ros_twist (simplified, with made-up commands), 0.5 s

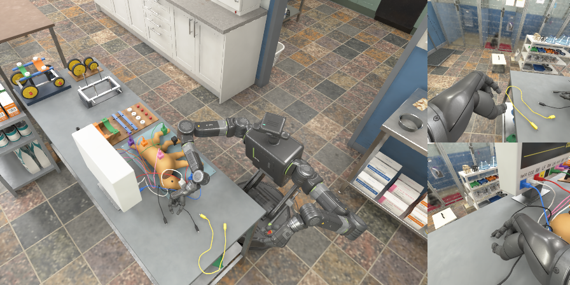R 657 -107 68, 54 42 -73, 61 -79 0, 4, tips 16 33 123, 16 61 124, 7 44 73, -10 40 65, -21 40 59. L 499 300 253, 24 -63 -74, -94 -34 -1, 15, tips 15 -26 124, 15 -68 126, 6 -43 74, -10 -40 66, -21 -39 59. Base. Camera 1034 494 1446, -47 -45 -76, -73 68 5

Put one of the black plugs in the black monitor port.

right_twist: {linear: {x: -0.069, y: 0.081, z: 0.005}, angular: {x: 0.03, y: -0.03, z: 0.65}}
right_gripper: {position: 0.010}
right_thumb: {thumb_x: -0.002, thumb_y: -0.009, thumb_z: 0.003}
right_index: {index_x: -0.002, index_y: 0.008, index_z: 0.003}
right_middle: {middle_x: -0.001, middle_y: 0.000, middle_z: 0.003}
right_ring: {ring_x: 0.000, ring_y: -0.001, ring_z: 0.002}
right_little: {little_x: 0.001, little_y: 0.000, little_z: 0.002}
left_twist: {linear: {x: 0.001, y: -0.001, z: 0.000}, angular: {x: 0.00, y: 0.00, z: 0.00}}
left_gripper: {position: 0.015}
left_thumb: {thumb_x: 0.000, thumb_y: 0.000, thumb_z: 0.000}
left_index: {index_x: 0.000, index_y: 0.000, index_z: 0.000}
left_middle: {middle_x: 0.000, middle_y: 0.000, middle_z: 0.000}
left_ring: {ring_x: 0.000, ring_y: 0.000, ring_z: 0.000}
left_little: {little_x: 0.000, little_y: 0.000, little_z: 0.000}
cmd_vel: {linear: {x: 0.000, y: 0.000}, angular: {z: 0.000}}
